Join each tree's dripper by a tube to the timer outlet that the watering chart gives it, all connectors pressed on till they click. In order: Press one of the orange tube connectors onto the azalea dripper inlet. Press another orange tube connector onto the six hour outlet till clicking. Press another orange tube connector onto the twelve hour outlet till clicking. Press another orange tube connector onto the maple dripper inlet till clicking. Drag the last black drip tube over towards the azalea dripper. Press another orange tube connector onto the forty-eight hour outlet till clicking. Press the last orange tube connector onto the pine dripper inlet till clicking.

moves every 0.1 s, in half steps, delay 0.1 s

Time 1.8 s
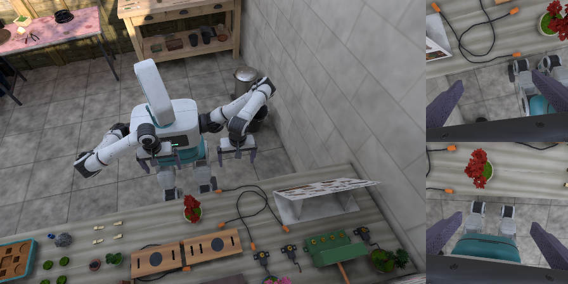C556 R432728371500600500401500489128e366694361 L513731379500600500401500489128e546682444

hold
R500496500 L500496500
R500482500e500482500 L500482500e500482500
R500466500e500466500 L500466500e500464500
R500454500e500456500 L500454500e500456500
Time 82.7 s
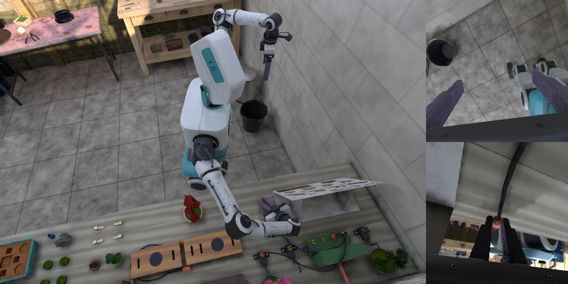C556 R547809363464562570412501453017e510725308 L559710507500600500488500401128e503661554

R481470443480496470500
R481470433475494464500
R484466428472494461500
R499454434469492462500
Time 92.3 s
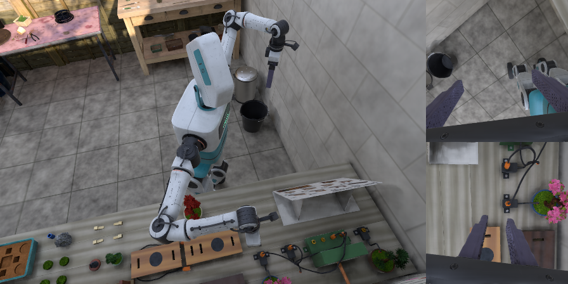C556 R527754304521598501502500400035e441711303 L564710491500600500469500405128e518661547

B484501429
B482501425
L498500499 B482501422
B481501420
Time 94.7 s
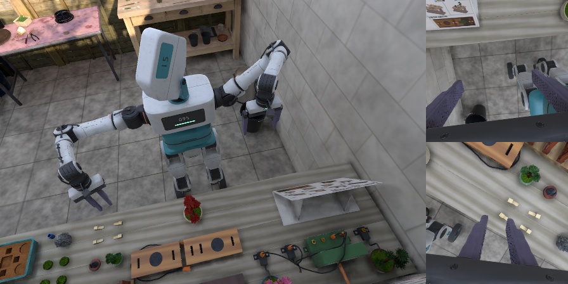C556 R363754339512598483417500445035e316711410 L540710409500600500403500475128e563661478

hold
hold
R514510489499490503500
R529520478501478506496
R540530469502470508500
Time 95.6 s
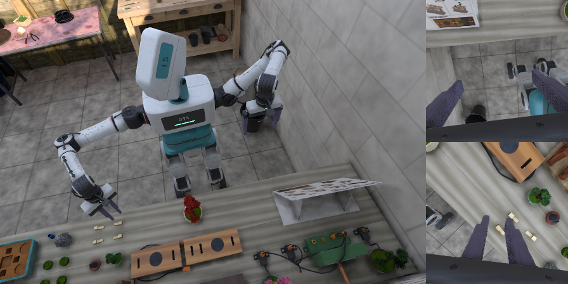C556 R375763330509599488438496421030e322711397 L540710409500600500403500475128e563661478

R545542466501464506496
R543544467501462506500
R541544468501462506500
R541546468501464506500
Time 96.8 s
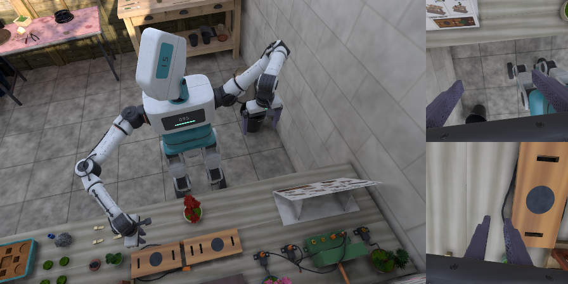C556 R399796312501600500516500401026e349721370 L540710409500600500403500475128e563661478

R510546494
R505526497
R502508499
hold
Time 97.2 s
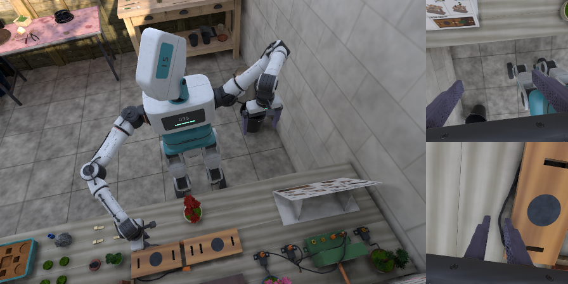C556 R401805311500600501521501402026e354725368 L540710409500600500403500475128e563661478

hold
hold
R494498494500500500490
R489500490
R492506491
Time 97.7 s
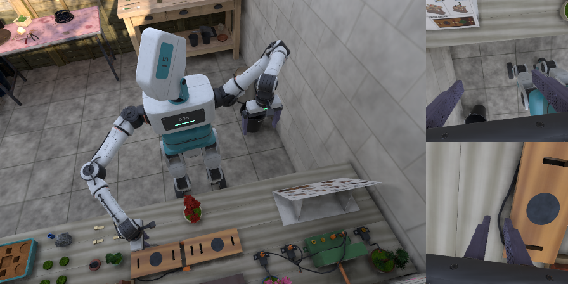C556 R400804310500600500521500402026e354725368 L540710409500600500403500475128e563661478

R497516495
R501524497
R500530500
R500536500
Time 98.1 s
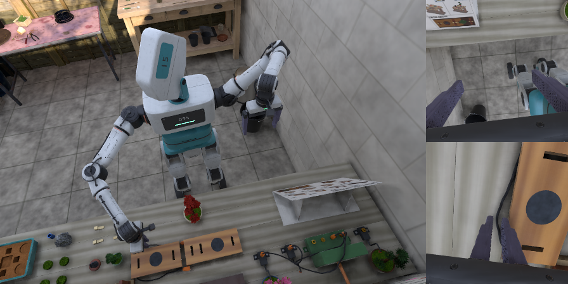C556 R399808309500600500521500402016e355727368 L540710409500600500403500475128e563661478

R499540498
R500536500
R500526500
R500514500
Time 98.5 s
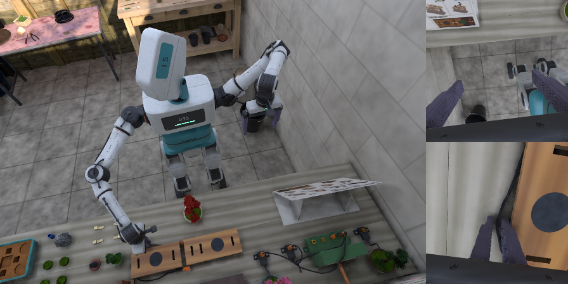C556 R399816309500600501521501402016e356730368 L540710409500600500403500475128e563661478

hold
hold
R500500500500500500484
hold
hold
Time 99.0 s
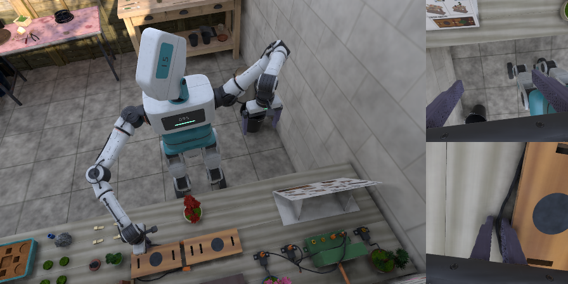C556 R399817309500600500521500402016e357731368 L540710409500600500403500475128e563661478

hold
hold
hold
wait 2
R499500503
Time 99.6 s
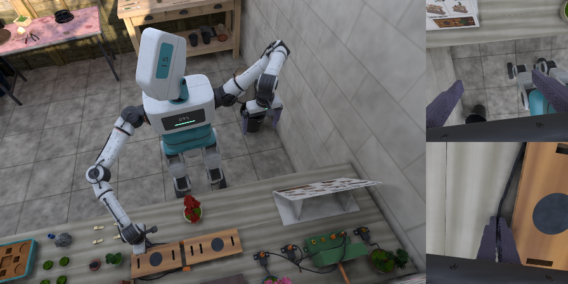C556 R399817309500600500521500402005e357731368 L540710409500600500403500475128e563661478

R498500513500498500500e487492506
R494498525500492500500
R491498536502482499500
R489500544503472498500
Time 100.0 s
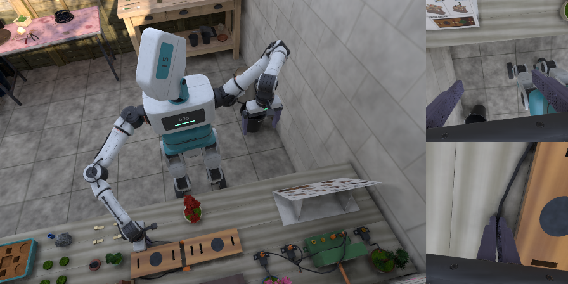C556 R399817313500600500525500403005e354730369 L540710409500600500403500475128e563661478

R488500547505466497500
R488498547505466497500
R488498547505466497500
R488498547505466497500
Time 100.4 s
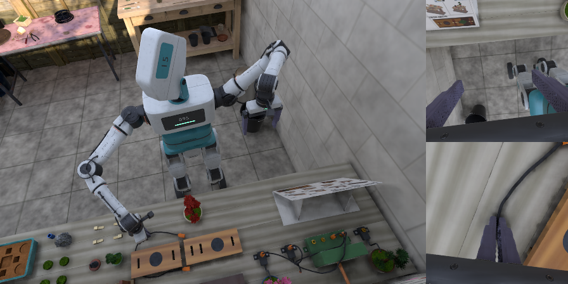C556 R396816323502600503548502412005e346729373 L540710409500600500403500475128e563661478

R487498548505466497500
R484498547505466497500
R484500547505466497500
R486500546505466497500
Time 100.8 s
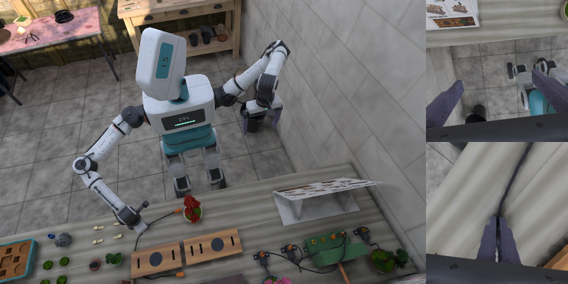C556 R393816333503600507569503428005e340728378 L540710409500600500403500475128e563661478

R485500544505466497500
R483498545504466495500e474486523
R481498546506466494500e472484526
R482498544504466495500
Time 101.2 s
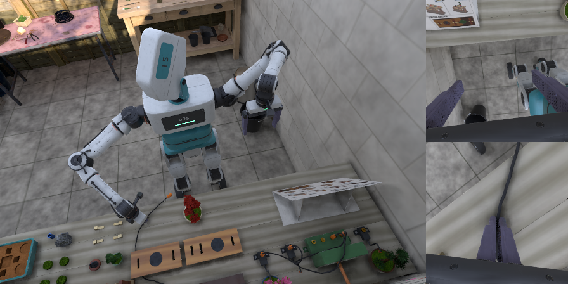C556 R389816343504599510586502449005e334726383 L540710409500600500403500475128e563661478

R484500540504470495500
R487500533502474496500
R491500520501484497500
hold
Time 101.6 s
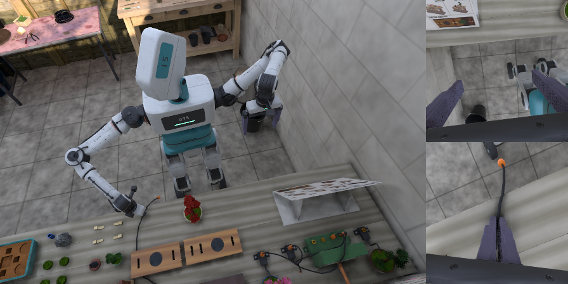C556 R386816351504599513595500468005e329724388 L540710409500600500403500475128e563661478

hold
R502500499
hold
hold
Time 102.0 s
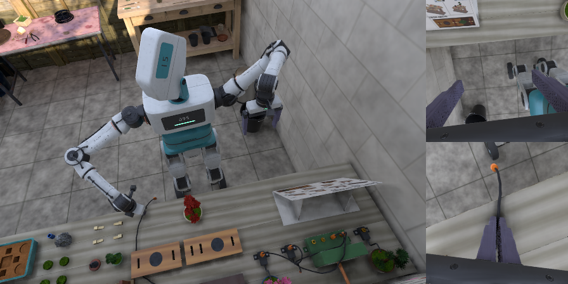C556 R385816351504599513595500469005e329724388 L540710409500600500403500475128e563661478

hold
hold
hold
hold
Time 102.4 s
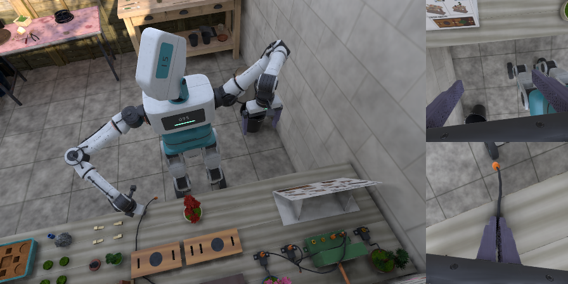C556 R386816351504599513595500469005e329724388 L540710409500600500403500475128e563661478

hold
hold
hold
hold
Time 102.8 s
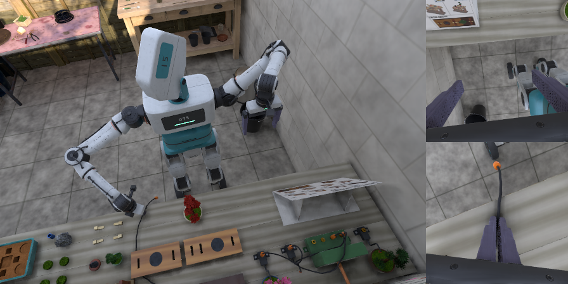C556 R386816351504599513595500469005e329724388 L540710409500600500403500475128e563661478

hold
hold
R495500515502500499500
R488500531505502497500
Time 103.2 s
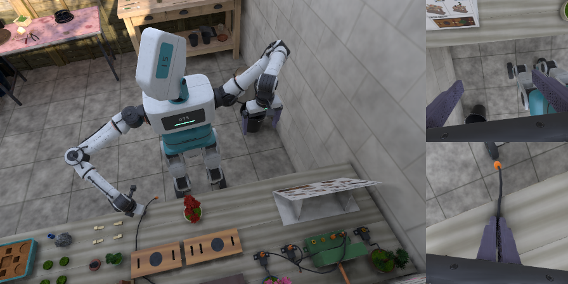C556 R385816351504599513595500469005e329724388 L540710409500600500403500475128e563661478

R482500544506502494500
R481498549508500493500
R478498553509500495500
R476498554509502495500
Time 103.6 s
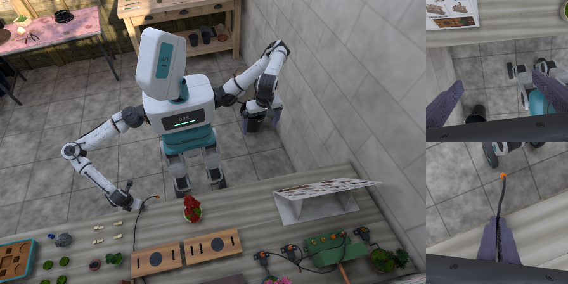C556 R381816361508598517595498468005e324722394 L540710409500600500403500475128e563661478

R476500554509502495500
R475500552510500494500
R477498551509500495500
R475498552508502493500
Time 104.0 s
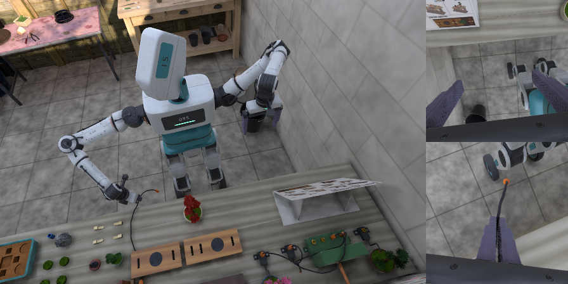C556 R376815372513596524594496467005e319719403 L540710409500600500403500475128e563661478

R475496552508502493500
R474496550509500495500
R474498553509500495500
R470498562513500494500
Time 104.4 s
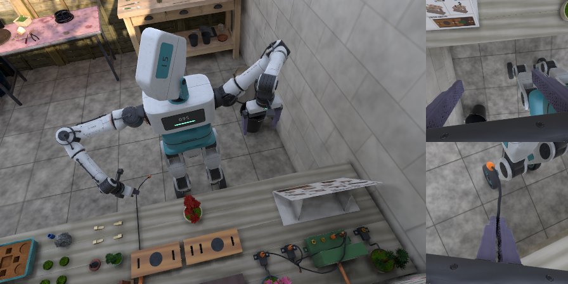C556 R371814381518595526594492467005e315715412 L540710408500600500403500474128e563661478

R469498568514500496500
R473496552509502495500
R473496549509502495500e492482540
R472496550509500495500e495484538
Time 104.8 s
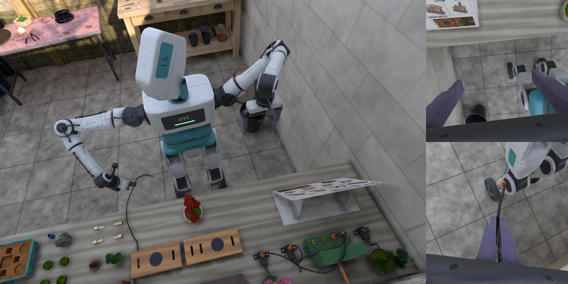C556 R364814395521592534593491465005e313710420 L540710409500600500403500475128e563661478

R472496550509500495500e496480535
R470496551509502495500e497478537
R470494546508502493500
R471494545509500495500
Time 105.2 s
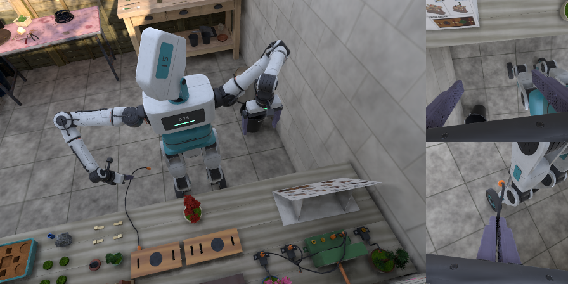C556 R358813405526589539592489463005e312706429 L540710409500600500403500475128e563661478

R474496542507500496500
R477496535505500497500
R486498520503500498500
hold
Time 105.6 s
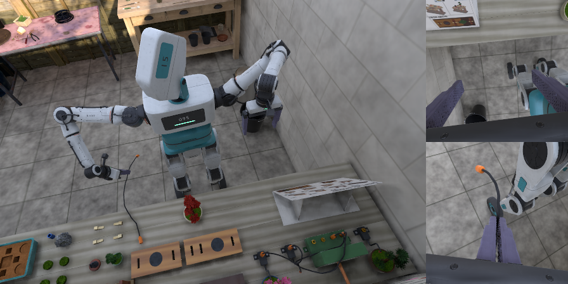C556 R352812413528586542592488463005e312702434 L540710409500600500403500475128e563661478

R500500500
hold
hold
hold
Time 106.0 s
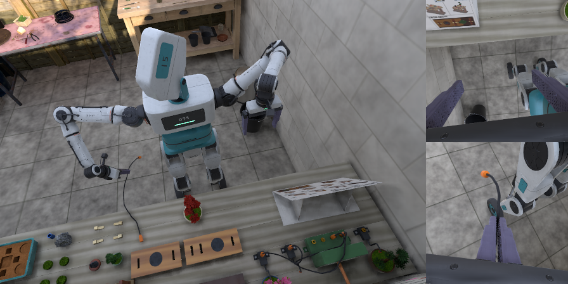C556 R352812414529586543592488463005e312702435 L540710409500600500403500475128e563661478

hold
hold
hold
hold
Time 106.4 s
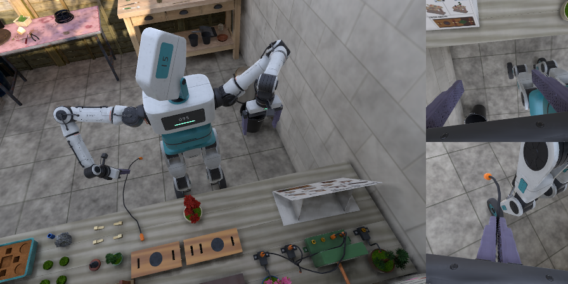C556 R352812414529586543592488463005e312702435 L540710409500600500403500475128e563661478

hold
hold
hold
hold
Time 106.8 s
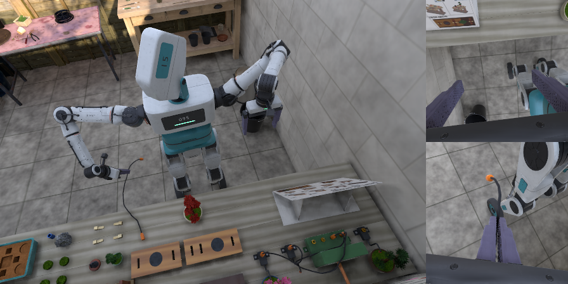C556 R352812414529586543592488463005e312702435 L540710409500600500403500475128e563661478

hold
hold
hold
hold
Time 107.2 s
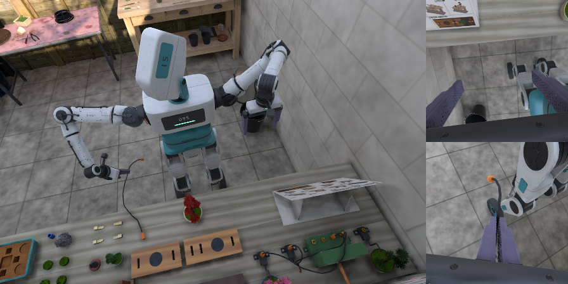C556 R352812414529586543592488463005e312702435 L540710409500600500403500475128e563661478

hold
hold
hold
hold
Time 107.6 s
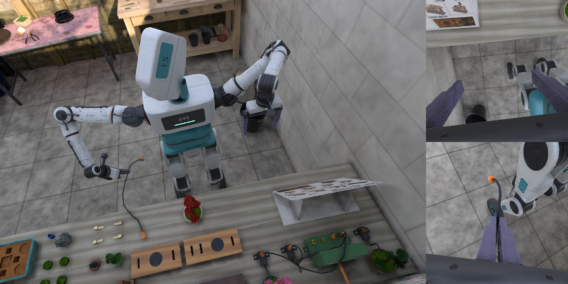C556 R352812414529586543592488463005e312702435 L540710409500600500403500475128e563661478

hold
hold
hold
hold
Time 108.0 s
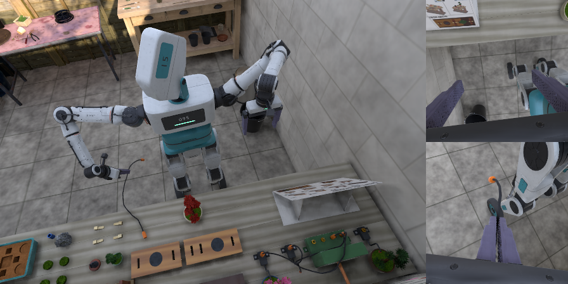C556 R352812414529586543592488463005e312702435 L540710409500600500403500475128e563661478

hold
hold
hold
hold
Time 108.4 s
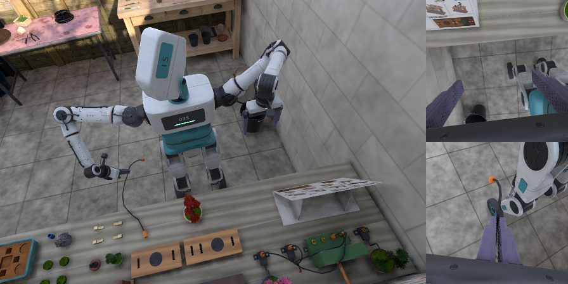C556 R352812414529586543592488463005e312702435 L540710409500600500403500475128e563661478

hold
hold
hold
hold
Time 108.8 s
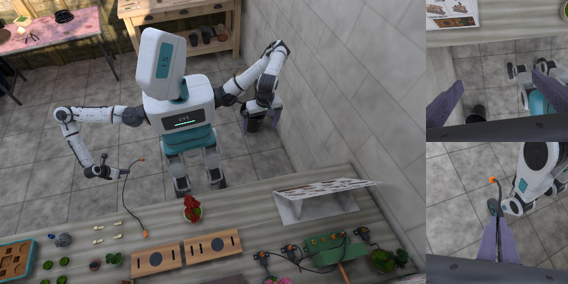C556 R352812414529586543592488463005e312702435 L540710409500600500403500475128e563661478

hold
hold
hold
hold
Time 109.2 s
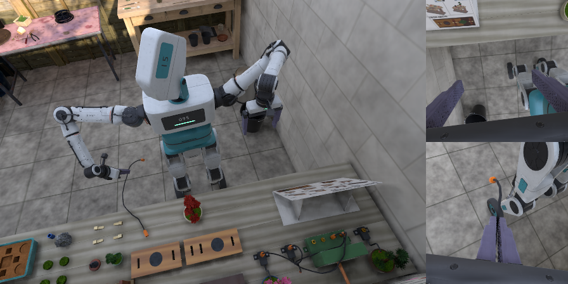C556 R352812414529586543592488463005e312702435 L540710409500600500403500475128e563661478

hold
hold
hold
hold
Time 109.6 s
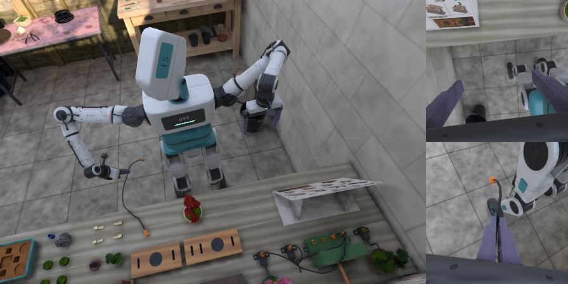C556 R352812414529586543592488463005e312702435 L540710409500600500403500475128e563661478

hold
R501484497497500499500
R503468493495500496500
R505454492494500494500
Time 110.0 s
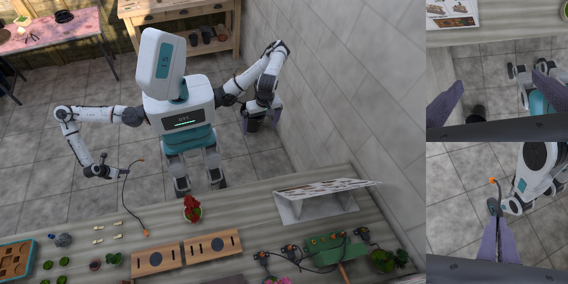C556 R352811413529586542592488463005e312701436 L540710409500600500403500475128e563661478

R505446490492502495500
R506434487490502495500
R508424486489500493500e513484560
R510416482488500491500
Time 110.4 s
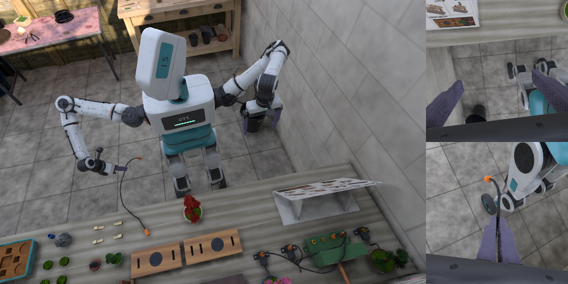C556 R353796411533588535591481463005e314696445 L540710409500600500403500475128e563661478

R513410478487502489500
R512410474487502489500
R514412468487502489500
R515412463488500491500
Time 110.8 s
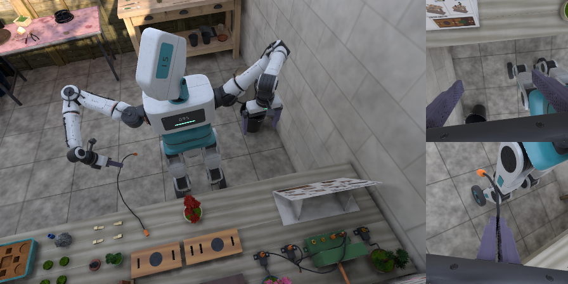C556 R356777406539589525589471465005e317693458 L540710409500600500403500475128e563661478

R515414458486500492500
R517416455485502490500
R519418451485502490500
R524420446486502492500
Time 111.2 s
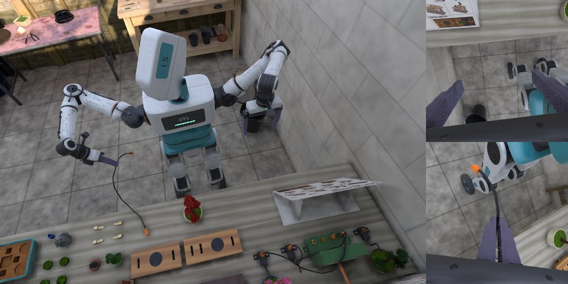C556 R359758397544589515587462468005e318694461 L540710409500600500403500475128e563661478

R527422444486500492500
R529424443485500490500
R531426444485502490500
R535426446486502492500
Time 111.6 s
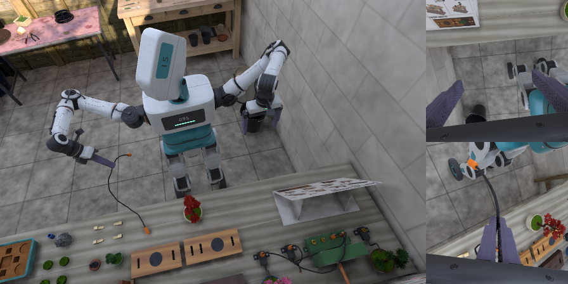C556 R365741385549587505585454472005e315697454 L540710409500600500403500475128e563661478

R538426447484502493500
R542428449483502491500
R545428454483502491500
R550428458484502493500
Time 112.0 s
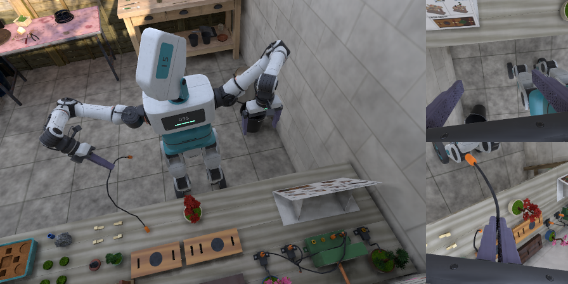C556 R374725374553585495582447477005e313699443 L540710409500600500403500475128e563661478

R550428463487500494500
R545438470492500495500
R540450478
R538454482e538562353
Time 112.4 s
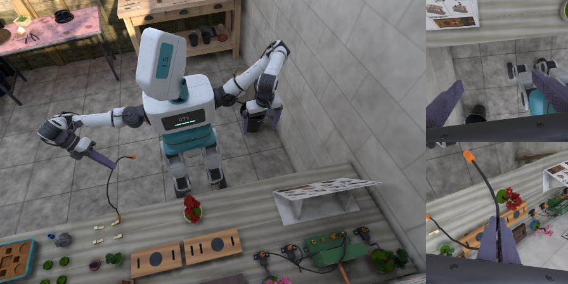C556 R384711367555582488580443481005e313704424 L540710409500600500403500475128e563661478

R540450481499500498500e556540349 Le503498501
R546446479e561502377 Le502502499
R546448484e551472418 Le499504498
R539454488498500501500e535460453
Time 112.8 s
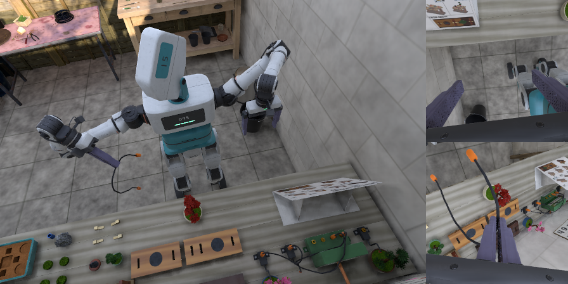C556 R393700363556582487580443481005e324711394 L540710408500600500403500475128e563661478

R529464490e522464475
R522474489e516476484
R512484493e508486493
hold
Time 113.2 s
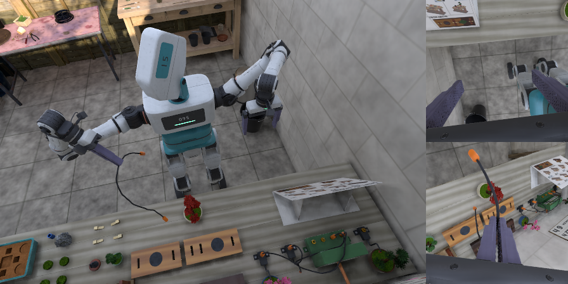C556 R399693360556582487580443481005e330704386 L540710409500600500403500475128e563661478

hold
hold
hold
hold
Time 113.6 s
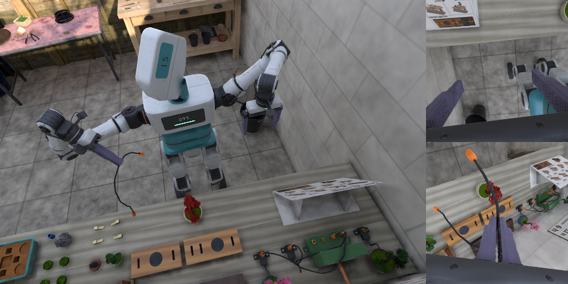C556 R399692360556582487580443481005e330703386 L540710409500600500403500475128e563661478

hold
hold
hold
hold
